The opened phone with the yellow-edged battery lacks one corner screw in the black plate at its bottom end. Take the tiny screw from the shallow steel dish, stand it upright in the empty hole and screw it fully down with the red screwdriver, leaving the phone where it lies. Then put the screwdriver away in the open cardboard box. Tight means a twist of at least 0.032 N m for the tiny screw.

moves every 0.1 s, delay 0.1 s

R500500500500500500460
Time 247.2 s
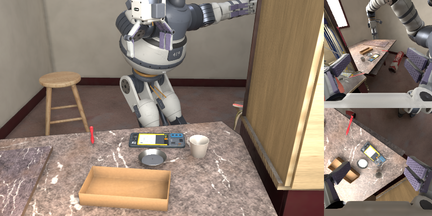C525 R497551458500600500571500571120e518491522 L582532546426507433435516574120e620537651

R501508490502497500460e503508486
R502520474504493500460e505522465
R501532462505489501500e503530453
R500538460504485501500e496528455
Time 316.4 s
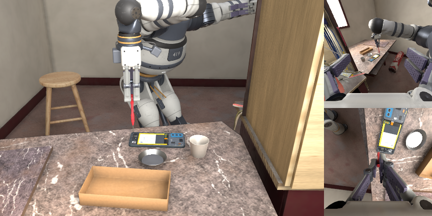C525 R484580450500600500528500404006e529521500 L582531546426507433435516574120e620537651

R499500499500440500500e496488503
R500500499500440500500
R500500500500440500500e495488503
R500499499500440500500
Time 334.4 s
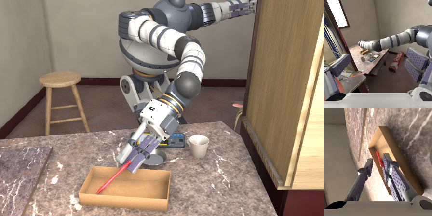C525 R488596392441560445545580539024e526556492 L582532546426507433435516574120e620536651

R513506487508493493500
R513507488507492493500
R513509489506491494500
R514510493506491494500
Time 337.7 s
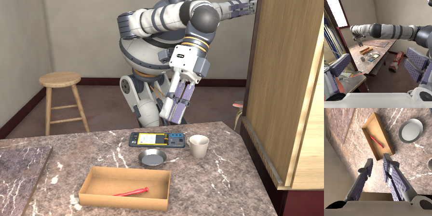C525 R511571403466581452548559565024e530529498 L582532546426507433435516574120e620537651

done
